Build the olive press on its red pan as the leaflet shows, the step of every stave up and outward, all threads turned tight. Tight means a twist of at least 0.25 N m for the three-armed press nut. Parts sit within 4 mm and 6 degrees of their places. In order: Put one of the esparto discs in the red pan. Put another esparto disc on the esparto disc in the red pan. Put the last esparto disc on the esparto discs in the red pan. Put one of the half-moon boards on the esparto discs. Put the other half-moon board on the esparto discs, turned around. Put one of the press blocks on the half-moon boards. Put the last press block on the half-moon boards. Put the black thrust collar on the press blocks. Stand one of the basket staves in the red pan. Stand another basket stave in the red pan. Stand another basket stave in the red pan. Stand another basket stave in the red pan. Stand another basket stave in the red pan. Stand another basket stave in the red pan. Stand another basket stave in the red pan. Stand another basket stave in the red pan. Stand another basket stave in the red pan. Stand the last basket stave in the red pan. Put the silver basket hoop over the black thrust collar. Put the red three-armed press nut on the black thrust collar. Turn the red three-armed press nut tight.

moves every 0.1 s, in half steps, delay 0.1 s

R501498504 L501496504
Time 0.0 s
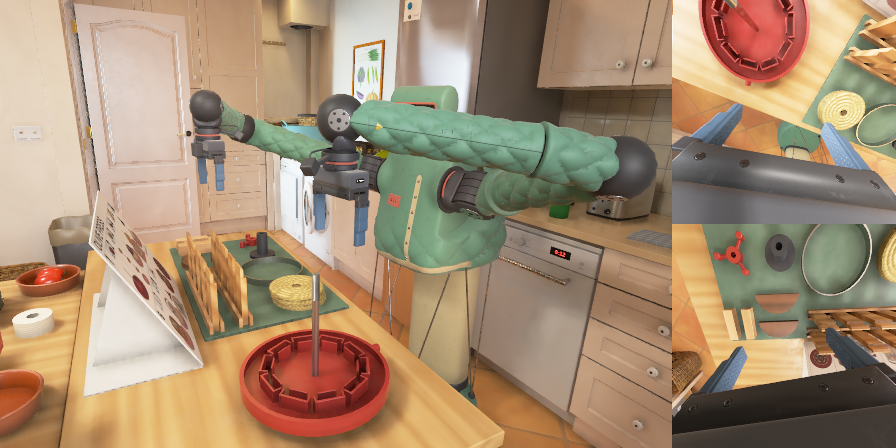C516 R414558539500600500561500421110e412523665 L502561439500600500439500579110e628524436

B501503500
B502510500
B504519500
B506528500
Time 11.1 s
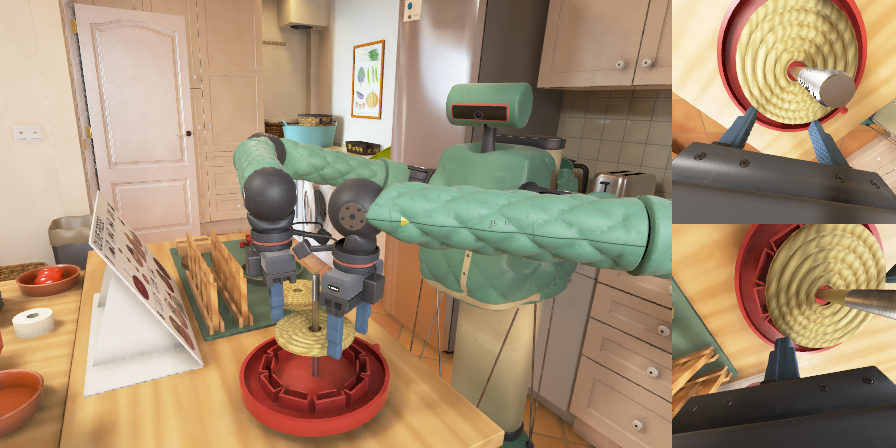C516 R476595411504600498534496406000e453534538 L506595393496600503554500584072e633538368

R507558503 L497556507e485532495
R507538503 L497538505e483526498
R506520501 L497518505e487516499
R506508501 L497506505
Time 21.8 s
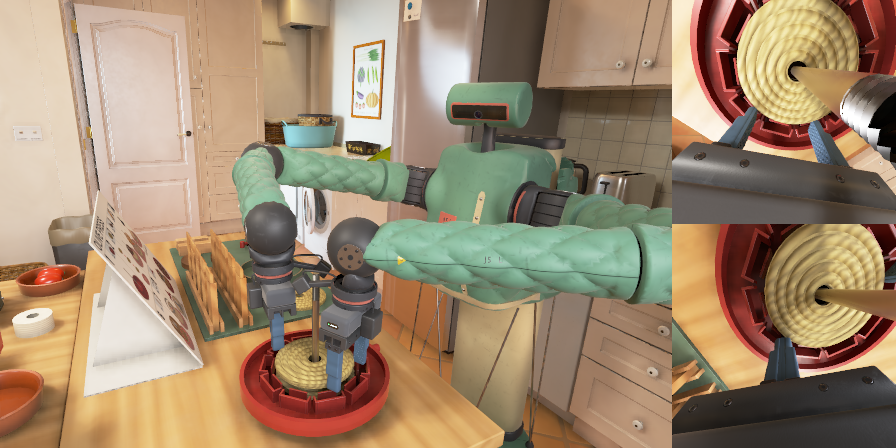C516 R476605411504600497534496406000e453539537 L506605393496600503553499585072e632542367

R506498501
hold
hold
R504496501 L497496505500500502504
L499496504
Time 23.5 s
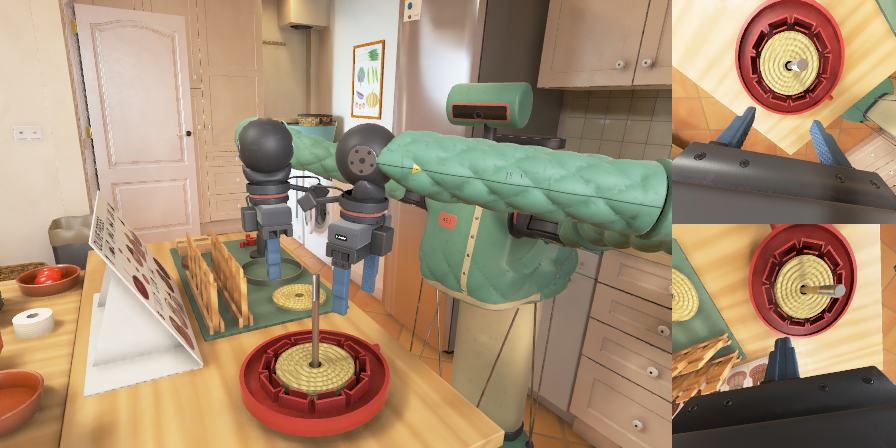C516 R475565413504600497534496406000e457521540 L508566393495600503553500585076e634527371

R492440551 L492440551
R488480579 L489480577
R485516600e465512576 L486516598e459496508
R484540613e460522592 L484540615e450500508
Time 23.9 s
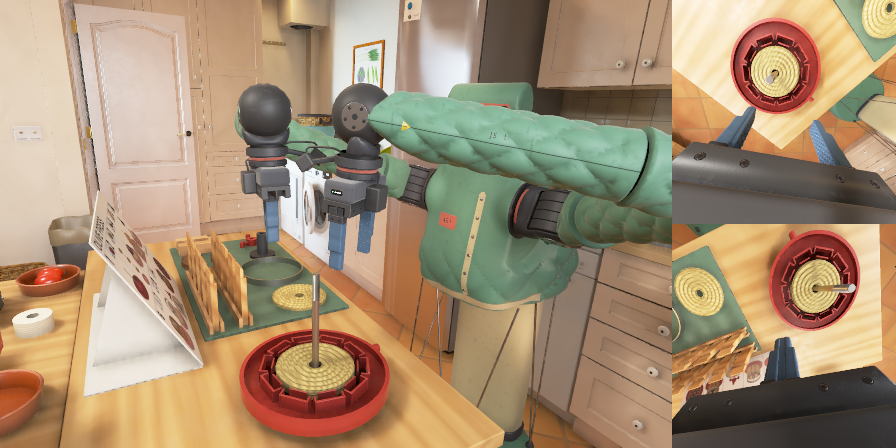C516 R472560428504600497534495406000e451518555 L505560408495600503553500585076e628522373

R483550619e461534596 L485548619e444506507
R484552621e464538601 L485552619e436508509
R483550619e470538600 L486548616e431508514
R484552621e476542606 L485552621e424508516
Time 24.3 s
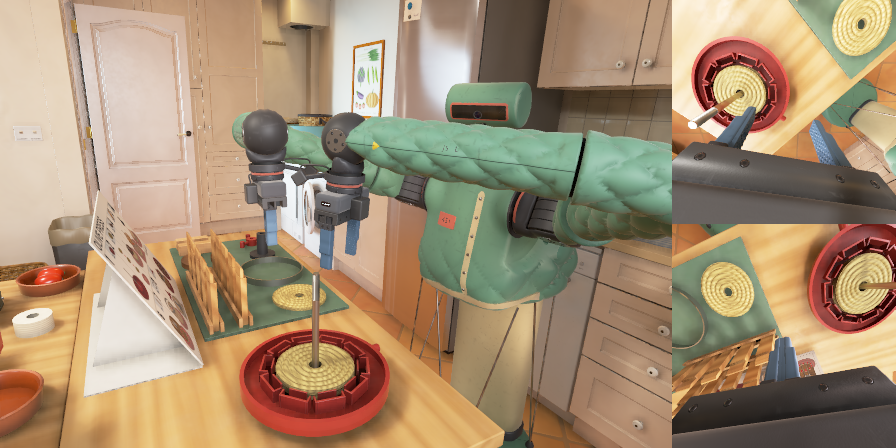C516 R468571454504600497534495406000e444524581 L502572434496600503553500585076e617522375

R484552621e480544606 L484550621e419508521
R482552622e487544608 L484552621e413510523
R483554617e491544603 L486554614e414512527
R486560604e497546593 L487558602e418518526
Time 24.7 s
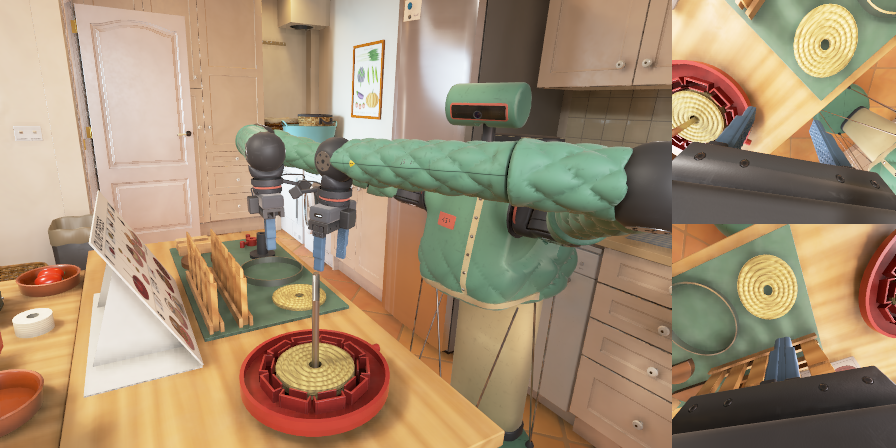C516 R464584480504600496534495406000e441532607 L498584460496600503553500585076e599522381

R491572582e499548572 L491572582e425530522
R493584559e497550550 L495584559e440542514
R499584531e494546520 L499584529e460546505
R502572510e494538499 L502574510e473546500
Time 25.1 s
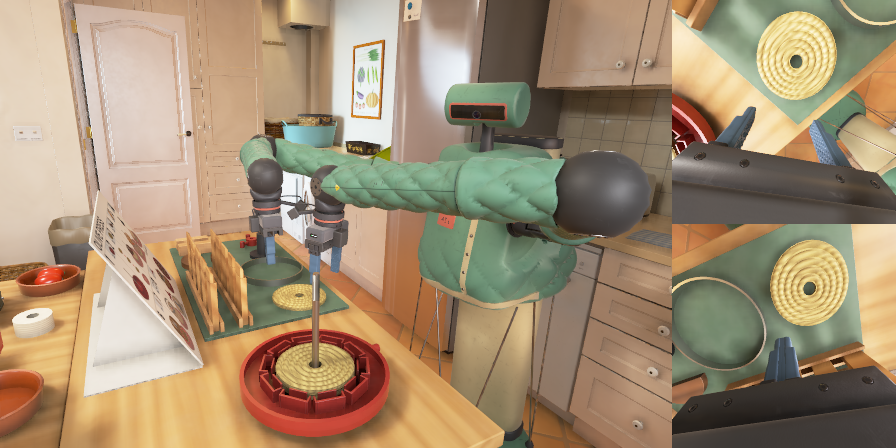C516 R461601494505600497534495406000e440541620 L495602473496600503553500585076e587528384

R502552501 L504552501e483536498
R502526501 L504526499
L502506501
hold
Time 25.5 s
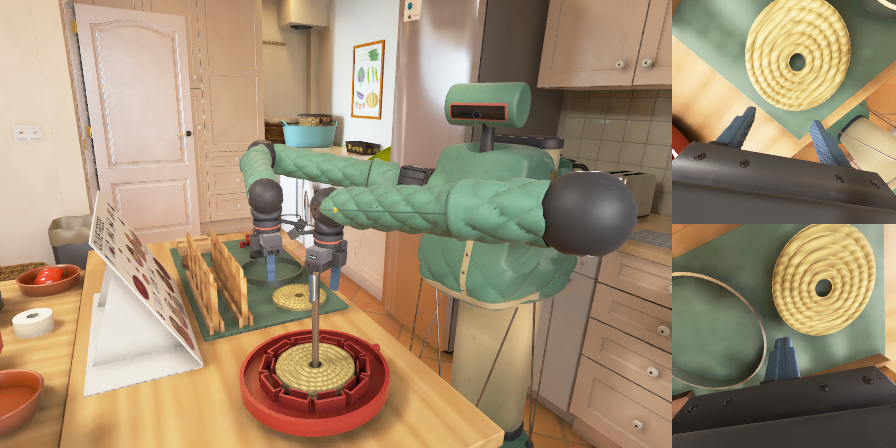C516 R461610495505600497534496406000e440545621 L495610474496600503553500585076e585532384

R502496500
hold
hold
hold
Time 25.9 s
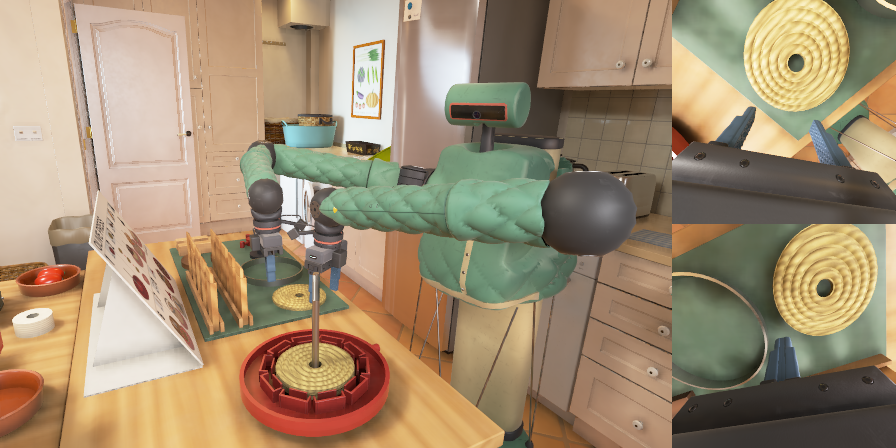C516 R461610494505600497534495406000e440545621 L495610474496600503553500585076e585532384

R504504499 L502504501500500500496
R506510499 L502512501
R506518499 L500520500
R507524496 L499524502
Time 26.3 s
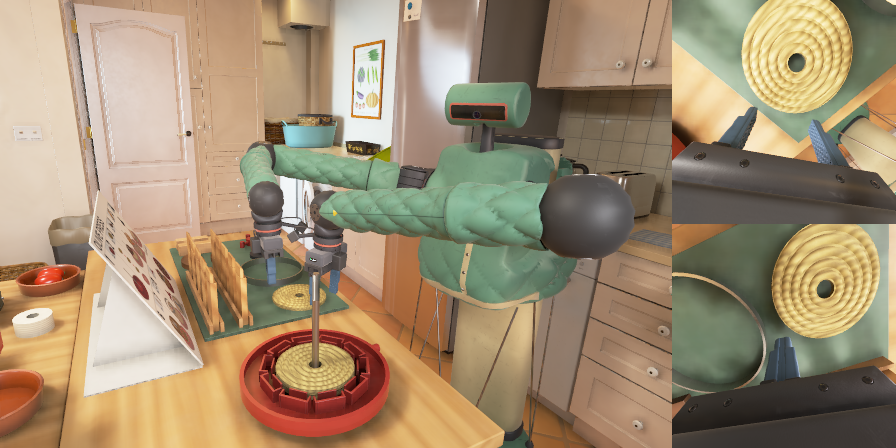C516 R462612494505600497534495406000e440546620 L495613474496600503553500585072e584534384

R511518495 L495518505
R513506493 L491506506
R513498493500500502500 L493498506
R511496495 L497498505
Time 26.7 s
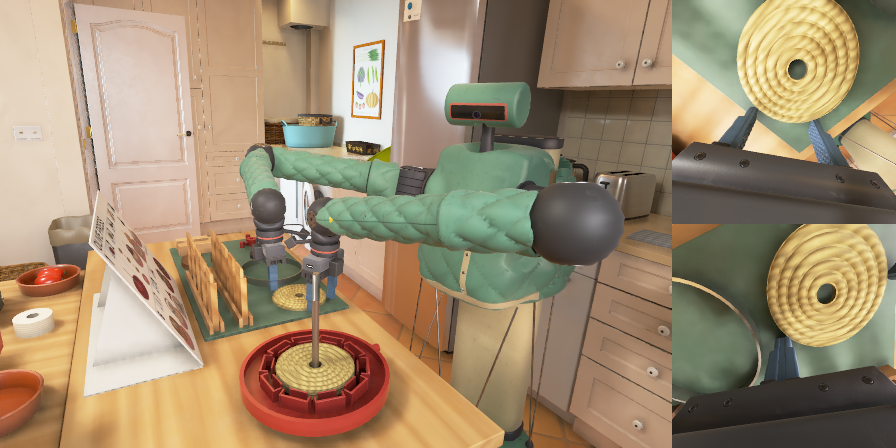C516 R463615493504600497534496406000e439547618 L494615475496600503553500585073e582535385

L497498505500500502497
L497496505500500502508
hold
hold
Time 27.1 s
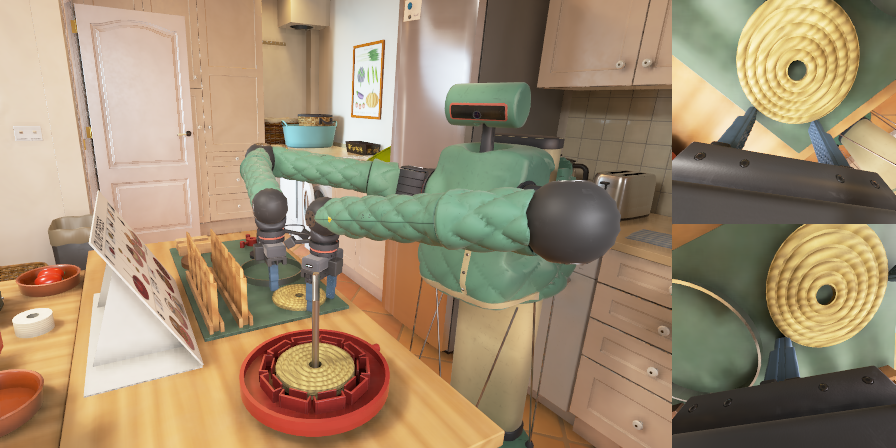C516 R463615493503600498534497406000e439547618 L493615475497600502553500585073e581535385

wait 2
R511488495 L499490502
R511478493 L498478500
R511458487 L499456494e510486498
R513438476 L500438484e519478495
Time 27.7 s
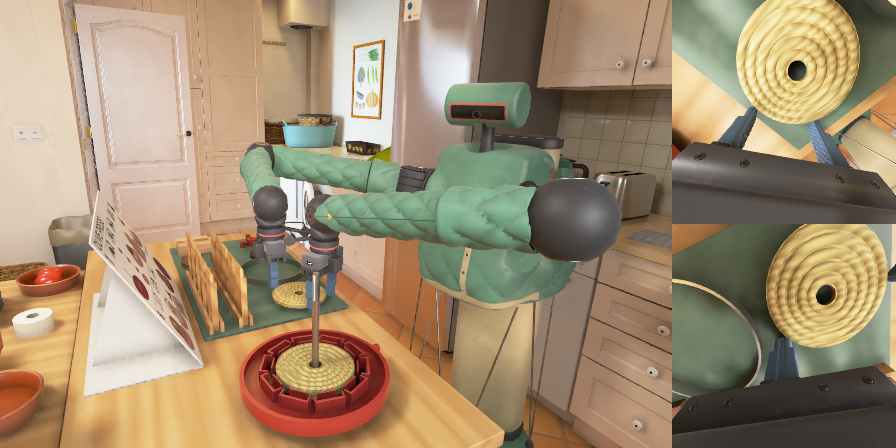C516 R463611492503600498534497406000e439545617 L494611474497600502553500585073e583532385

R518424455e498468449 L505422462e538478487
R519416432e497462427 L508416440e553482479
R522416411e499464408 L510416420e564486475
R524424402e502468397 L511424409e566492474
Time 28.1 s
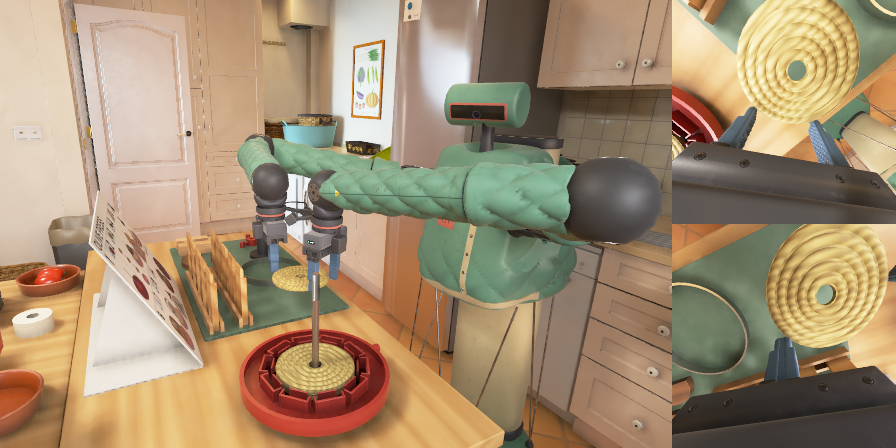C516 R465594480503600498534497406000e440536604 L496595461497600502553500585073e595526381

R525426397e505470392 L510422405e568494476
R525424396e511468390 L512422405e565494478
R525424397e515470390 L512424405e561496481
R525424397e519474391 L513426407e554498485
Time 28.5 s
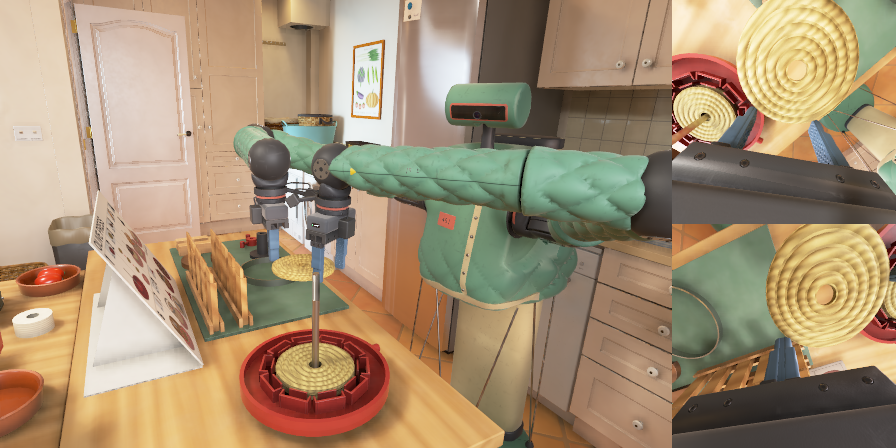C516 R469579458503600499534498406000e442527583 L499579440497600502554500584073e611523376

R525422396e525474387 L512422405e551498488
R525428399e530476392 L511426407e541498490
R524426400e534478391 L511426407e535498494
R524426400e540480390 L511424409e530496495
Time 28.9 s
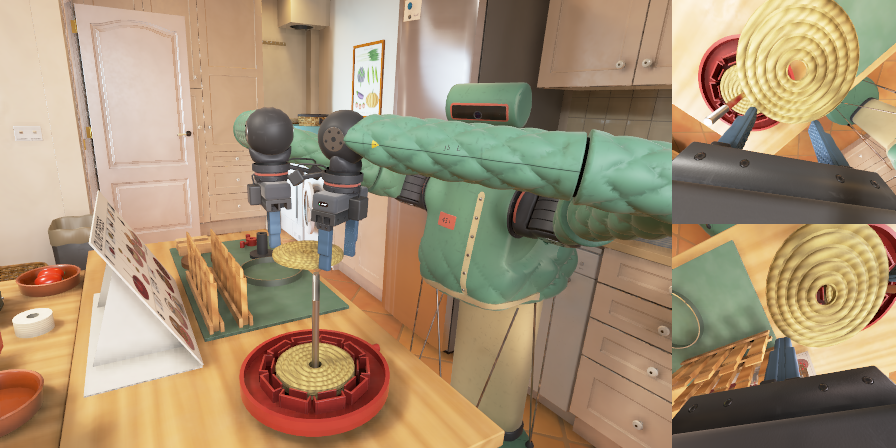C516 R472564436503600499534498406000e449519561 L503564417497600503554500584073e623521374

R524428402e544482391 L511426409e524498496
R522436404e548486392 L510434413e518500496
R522462419e540500408 L508462428e511508495
R519494440e528514428 L504494448501500504490e505516495
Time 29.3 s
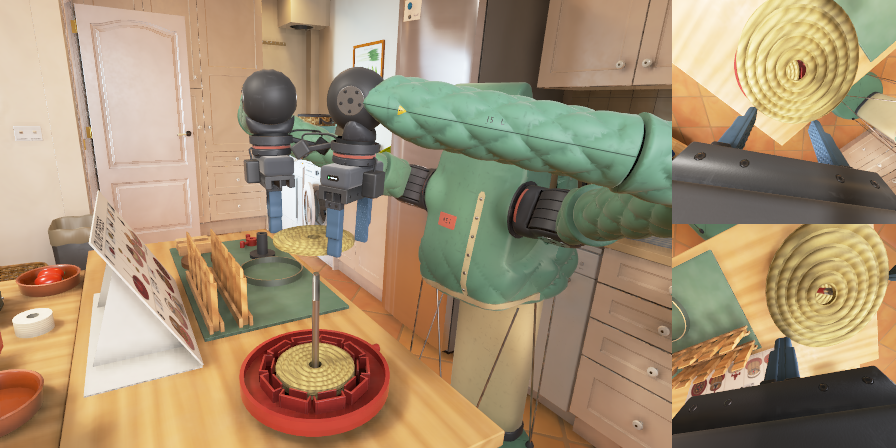C516 R476552416503600499534498406000e459514542 L506552398497600503553500585072e630520374

R514524462e513528450 L499524469e500524492
R510540481e501534469 L497540488
R509534494 L495534503500498502505
R512522497 L496520509500500502505
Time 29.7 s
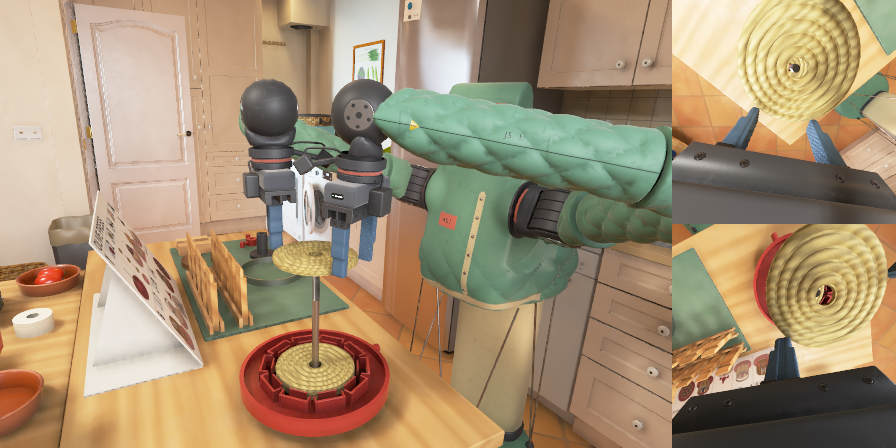C516 R476559411503600498534498406000e459517538 L507559392497600503553500585067e632523372

R512506499
hold
L496496509
R501498504500500500500 L500498502500500500500
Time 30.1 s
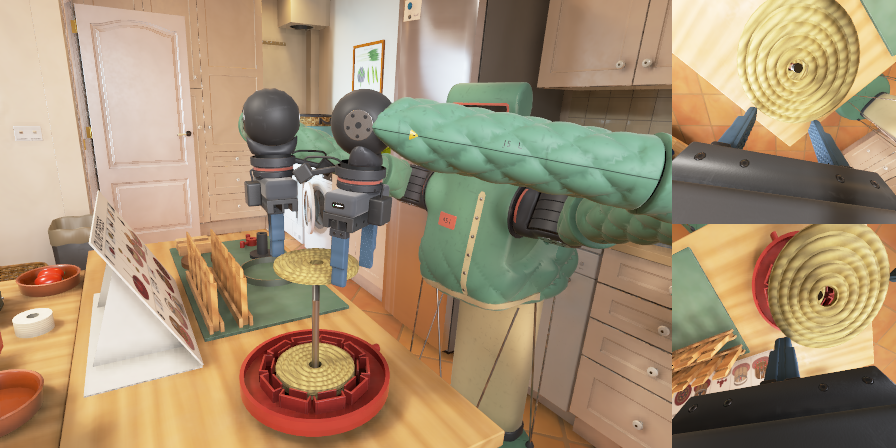C516 R477560411503600498534497406000e459518538 L507561392497600502552500585073e632524372

hold
hold
hold
hold
L500494508
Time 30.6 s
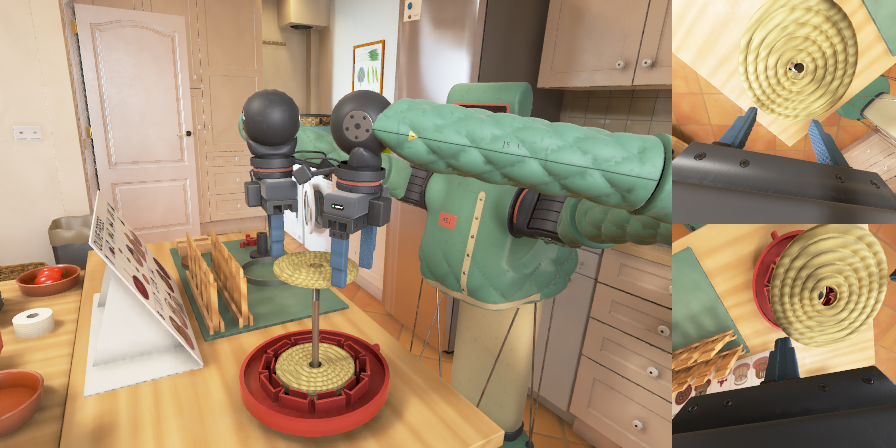C516 R477561411503600499534498406000e459518538 L507561392497600502552500585072e632524372

R501496504498500499500 L498494511500502502500
R503496503 L496496511
R503496503498500499500 L497496513500504502500
R505496503497500497500 L497496513
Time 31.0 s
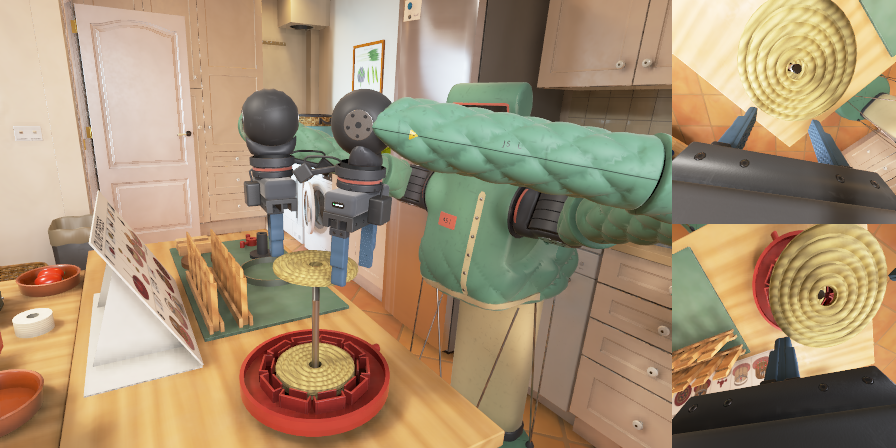C516 R476561411503600498534497406000e458518539 L507561392496600502552500585072e632524372

L495496514
hold
L496496511
hold
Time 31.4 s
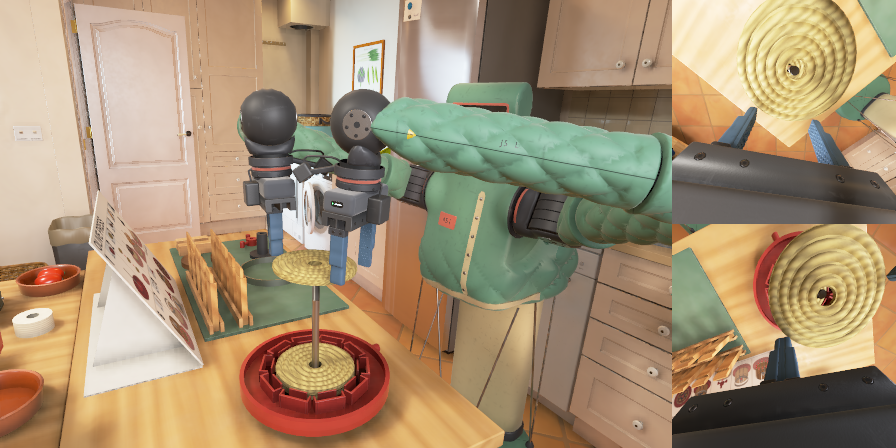C516 R476561412504600498534496406000e458518539 L506561393496600502552500585073e632524372

hold
R508498498
R508502498 L498502509
R508516498 L498518509
R508536498 L498536509
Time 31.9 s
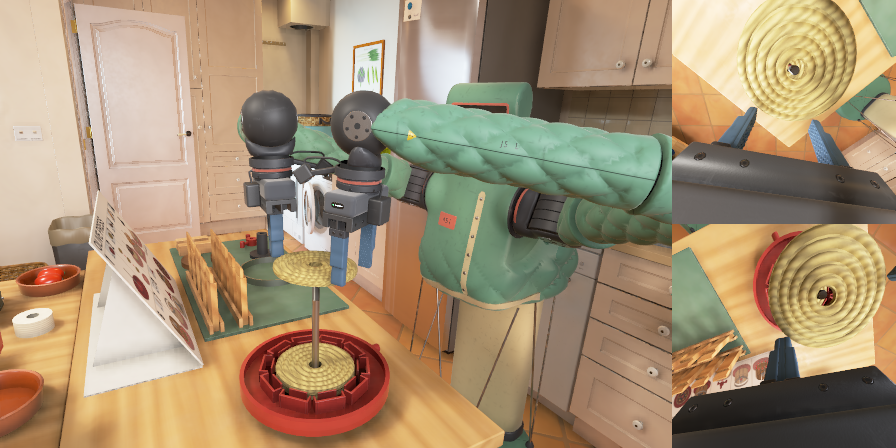C516 R476562412504600498534496406000e458519539 L507563393496600502552501585073e632525372

R507564496 L496562509e492532492
R507590496 L496586509e493540489
R508600498 L496598509e491550488
R508602498 L496602509e487552489
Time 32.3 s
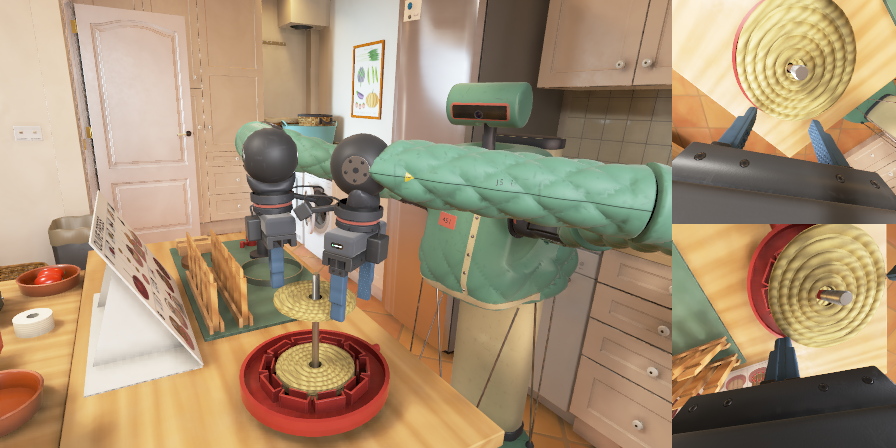C516 R476580412504600498534497406000e455528539 L507580393496600502552500585073e633532370

R508598498 L498598511e489548490
R508582498 L498582511e488540493
R508560500 L496560511e486532495
R508540500 L496538509
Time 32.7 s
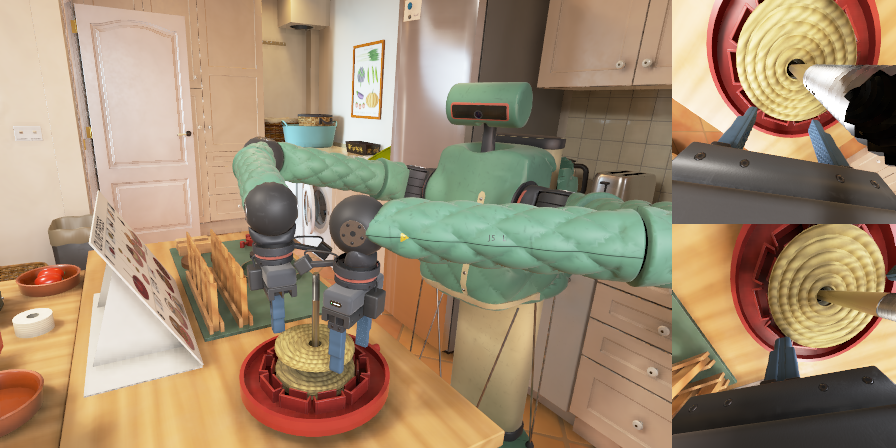C516 R476599412504600498534497406000e453536538 L507599393497600502552500585073e633539368

R508522498 L496520509
R505510497 L496510509
hold
hold
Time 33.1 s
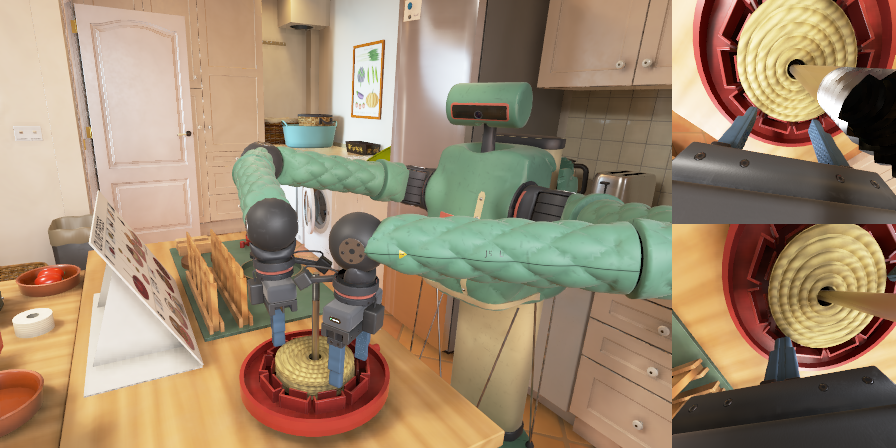C516 R476603412504600498534497406000e452539538 L507603393497600502552500585073e633541368

hold
R504496499 L500496508503504503503
R502496501 L503496505
R495496505 L508496500
R486496510 L513496495
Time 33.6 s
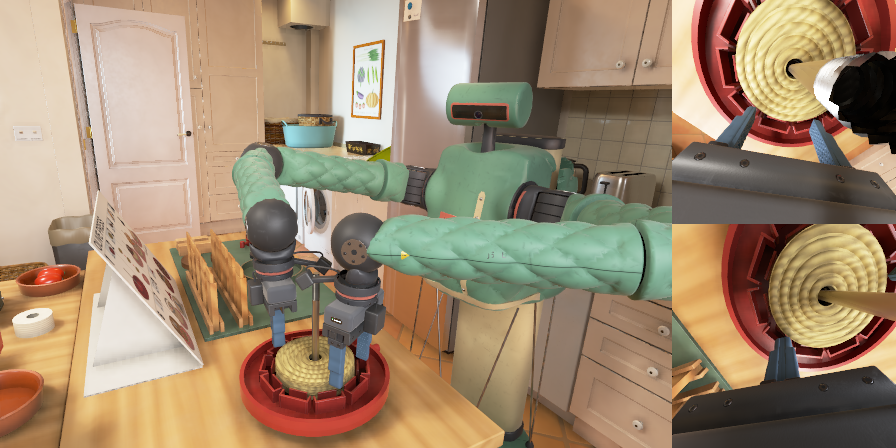C516 R476603412504600497534496406000e452539539 L507603393495600502553500585076e634541367

R483496514 L519496491
R483496514 L519496491
R483496514 L519496491
R483496514 L517498492
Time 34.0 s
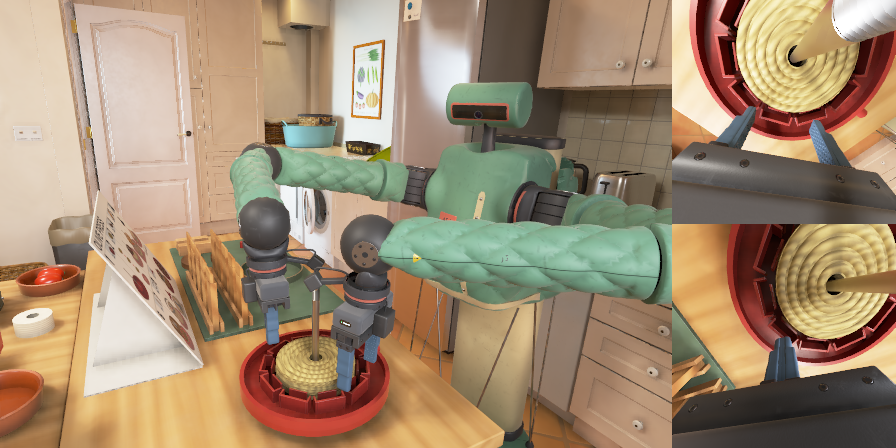C516 R472603414505600497534495406000e450539542 L511603391495600503554500584076e639542367

R488496511 L511498495
R494498508 L508496498
hold
hold
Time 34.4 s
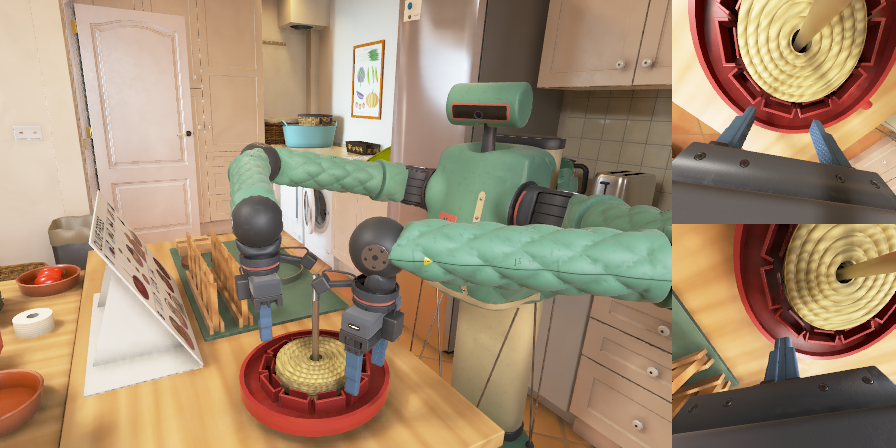C516 R470603416505600497534495406000e449540544 L513603389495600503554500584076e641543367

hold
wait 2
R499496506 L499496506
hold
R499496506
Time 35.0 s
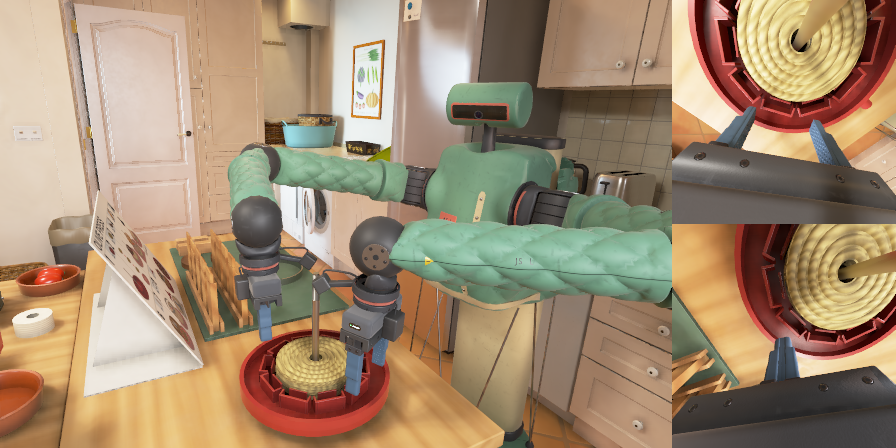C516 R470603416505600497534495406000e449540544 L513603390495600503554500584076e641543367

hold
hold
R500488502500500500540 L503490503
R500476502500500500540 L508482506e492494502
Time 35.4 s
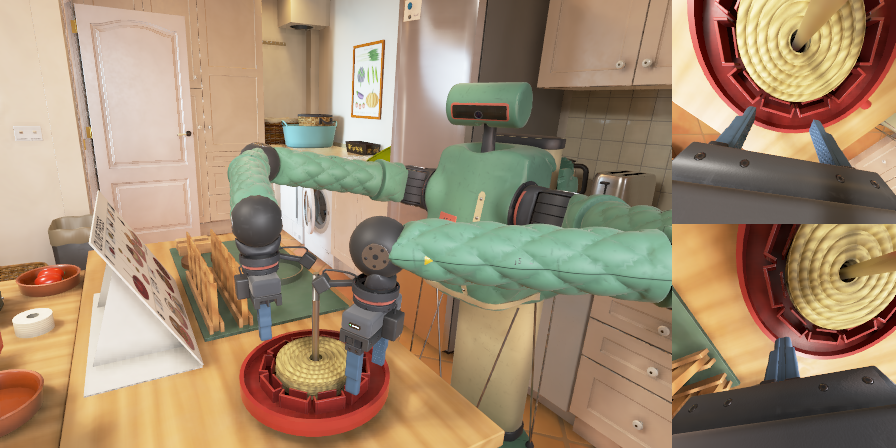C516 R470602416505600497534496406000e449539544 L513602390495600503554500584076e641543367

R501452504500500500540e509484487 L524468513500500498500e504488501
R499428506500500500540e510472491 L541454519e521490501
R497410515498504500529e507468503 L564440528e542486502
R490410529498508500500e502470516 L579434537498500499500
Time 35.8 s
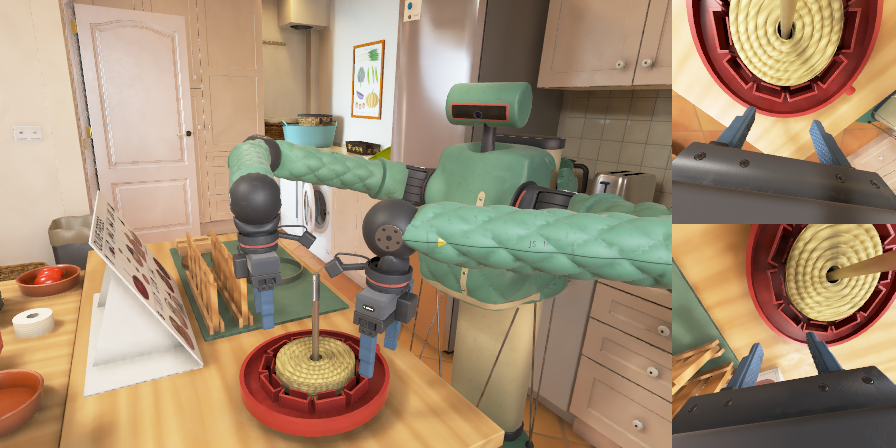C516 R469588417505600496533495406069e450532546 L522594393496600503554500584076e649539368

R478430557498516499500e489480542 L585434539
R466454580497524497500e478492571 L590434542499500496500
R458480598497530495500e472504589 L590436542
R453490612494534493500e470510608 L594434541499500496500
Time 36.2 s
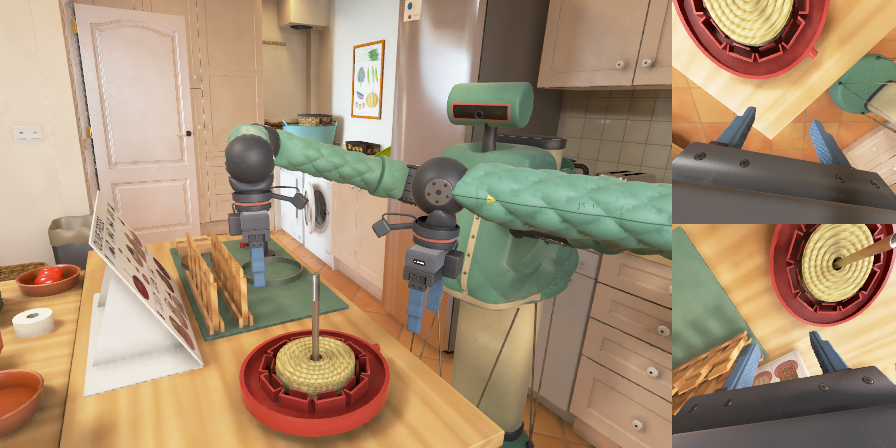C516 R463578433505600493516492402069e446527564 L542580402497600501554501584076e665536369

R454496616494534493500e473516613 L594434539499500496500
R452496620496536493500e480516614 L596434541
R454496618498536492500e486520612 L594436541499500496500
R452498616498536492500e492520613 L591438538
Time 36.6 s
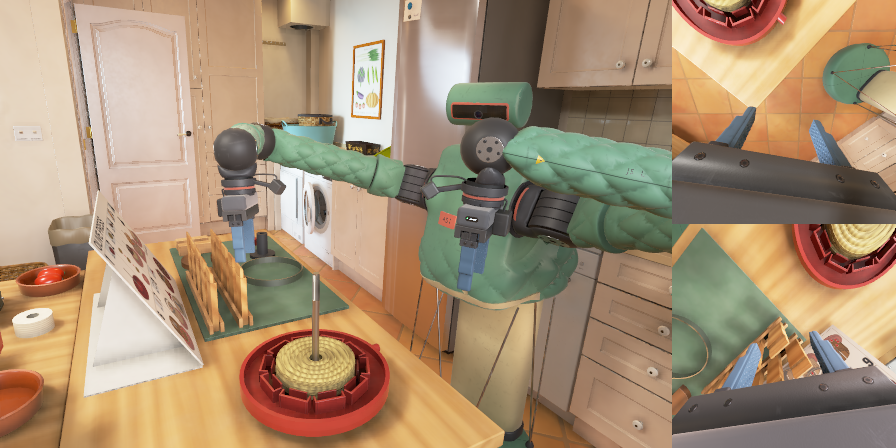C516 R452577459508599488488489401069e441529592 L563566411498600500554501584076e681536373

R452498616496534493500e498520613 L576446533501500496500
R450498619496536493500e503526616 L562456528
R450498617498536490500e509524607 L540470519
R450498619498534490500e515524607 L521482509500500498500
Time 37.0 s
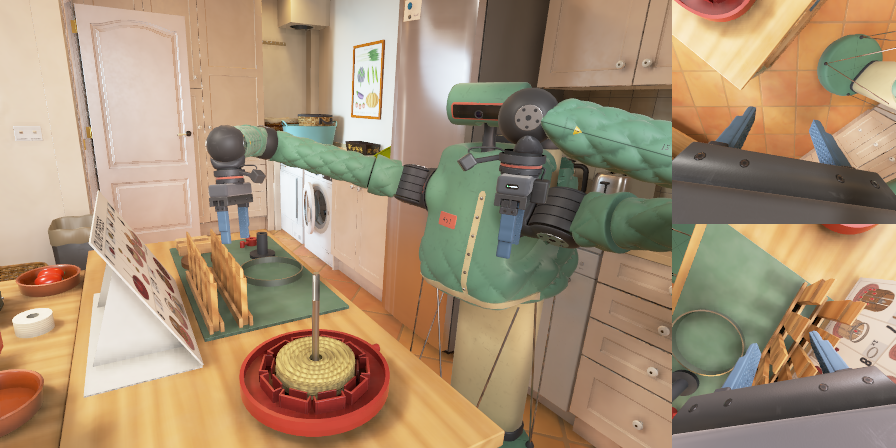C516 R441577484510598482461487409069e442533620 L576557416499600500554500584076e690536376

R454498618498534490500e520528608 L507492504
R454496616498534490500e524528601
R452496618498534490500e530526600
R452496618497534488500
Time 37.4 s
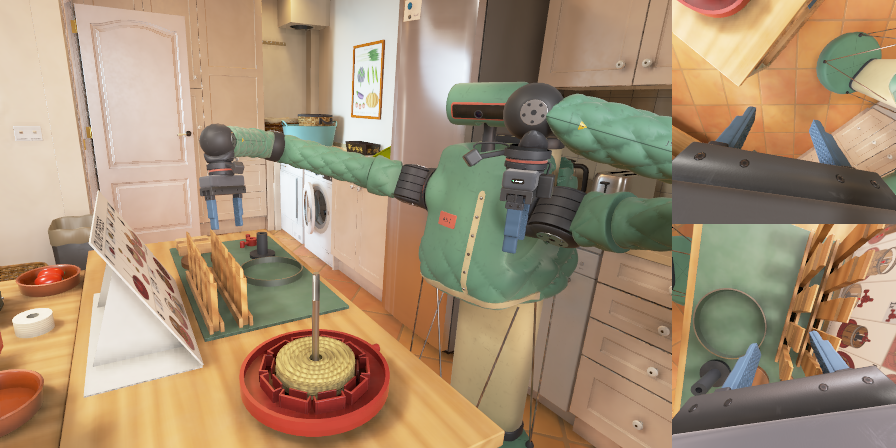C516 R430577510512597477438489422069e448539646 L577556417500600500554500584076e691536376

R454496616499534488500
R452498618499534488500
R455500612499534488500e539526577
R457508607499532488500 L502498501
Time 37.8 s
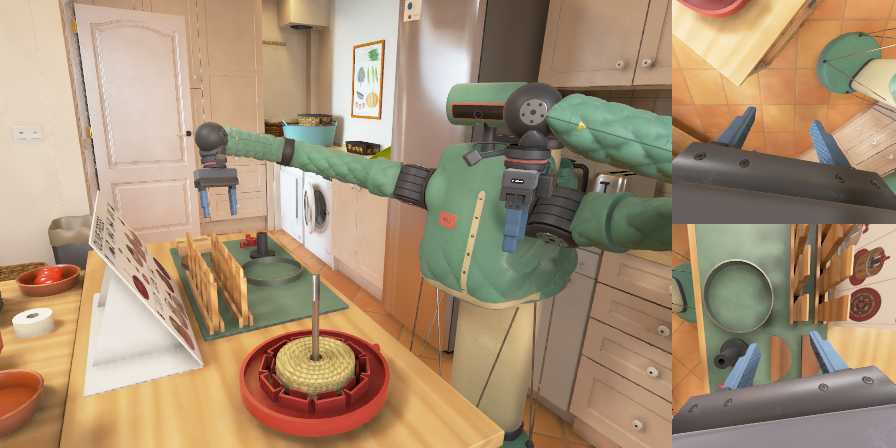C516 R419577535514595472419495441069e457547667 L577556417500600500554500584076e691536376

R465526588500526492500
R478552563501518494500
R488580536501510496500
R494600516500504498500
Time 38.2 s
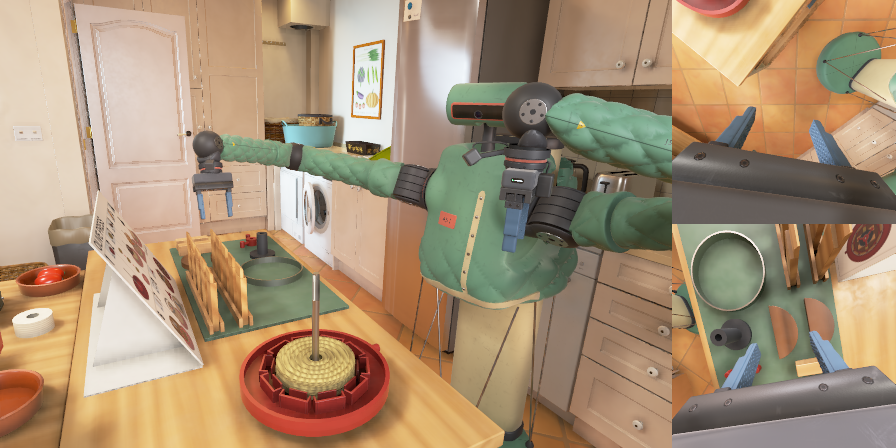C516 R413589550515594470411500454069e464554677 L577556417500600500554500584076e690536376

R501596504e500514502
R502576501
R502548501
R504524501
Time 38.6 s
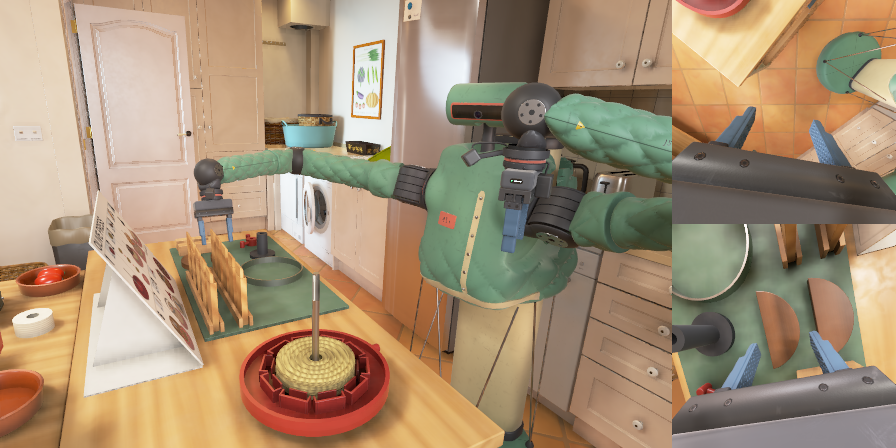C516 R413607551516594469411500454069e465557679 L577556417500600500554500584076e690536376

R504508499
hold
R502496500
hold
hold
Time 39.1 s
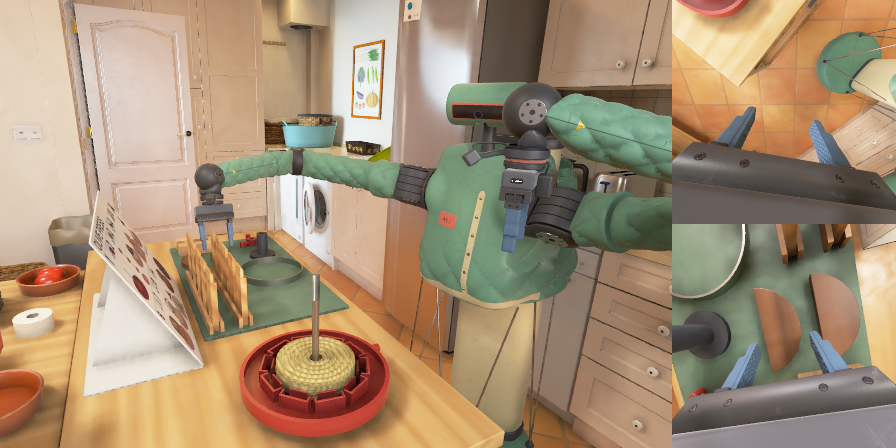C516 R413608551515594469411500454069e465557679 L577556417500600500554500584076e690536376

hold
L504498499
R503496497 L505498497
hold
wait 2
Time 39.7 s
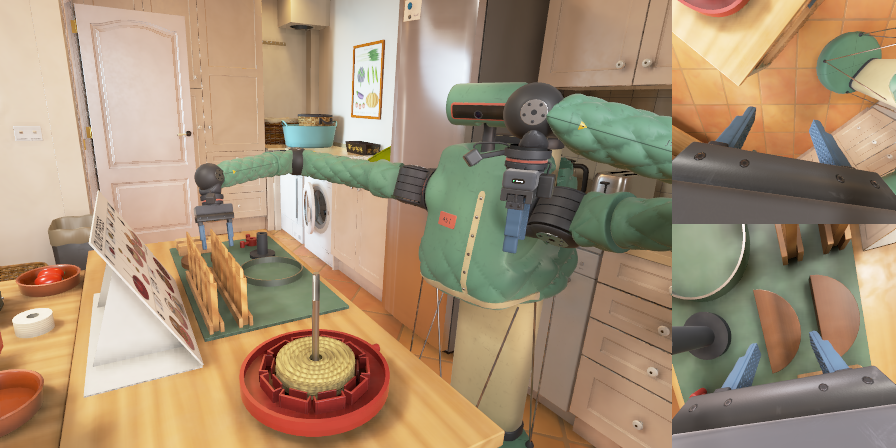C516 R413608550515594469411500454069e464557679 L577556417500600500554500584076e691536376

R502502500
R504508499
R504518499
R504526501502502500500
R504524501
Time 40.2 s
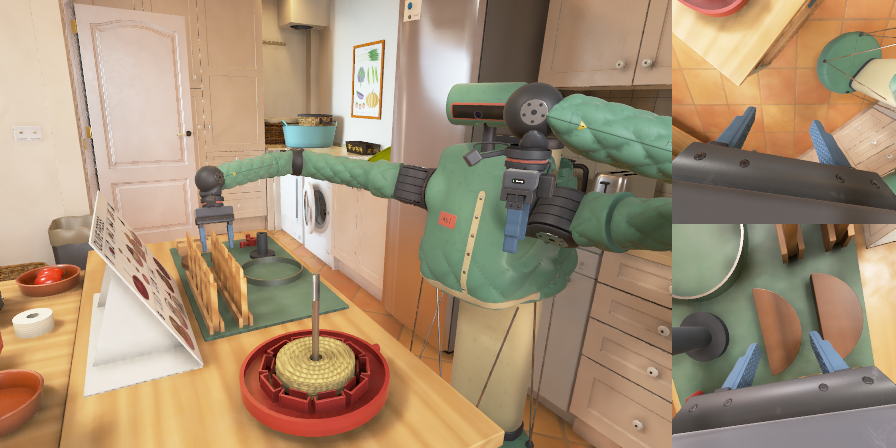C516 R413612550515594469411500455069e464558679 L577556417500600500554500584076e691536376

R504516499
hold
R502498500
hold
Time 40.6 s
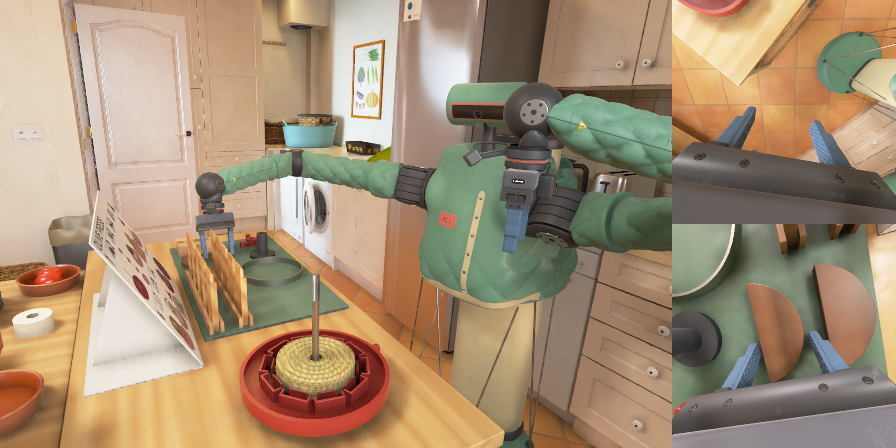C516 R413615550515594470411500455069e464558678 L577556417500600500554500584076e691536376

hold
R502496501500500500486
hold
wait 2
R502498500500500500497
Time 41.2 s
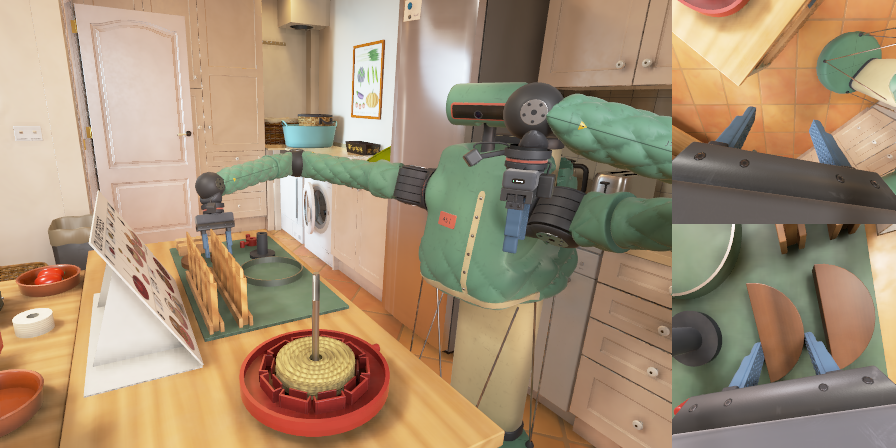C516 R413615550516594470411501455057e464558679 L577556417500600500554500584076e691536376

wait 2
R502488500
R502476500
R504452499
R504426499
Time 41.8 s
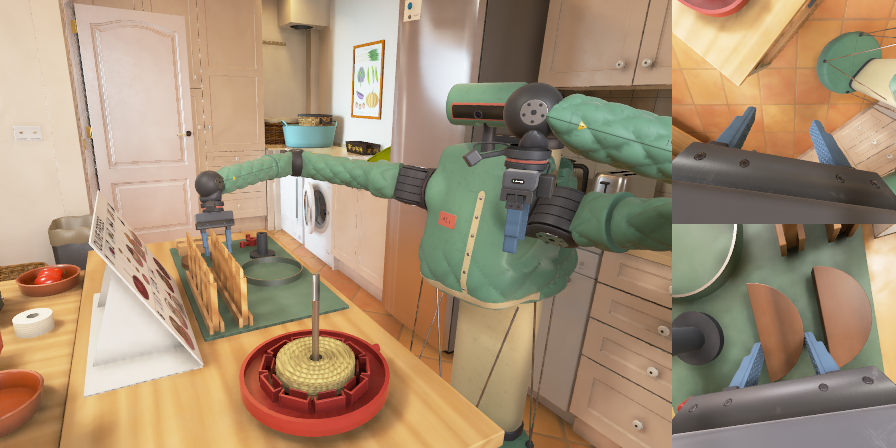C516 R413612550516594470411501455056e464558678 L577556417500600500554500584076e691536376

R502398500
R503382497e490472484
R509386486e487464478
R515396470500498500500
